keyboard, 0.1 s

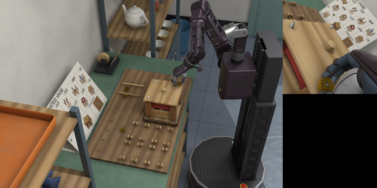R 154 1280 1504, 0 100 0, -98 0 -17, 18, tips 11 23 104, 21 55 105, 5 54 105, -9 34 48, -18 34 43. Base. Camera 1468, -3 67 74, 100 4 0

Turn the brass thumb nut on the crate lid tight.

> e12 x15 thumb 1 0 1
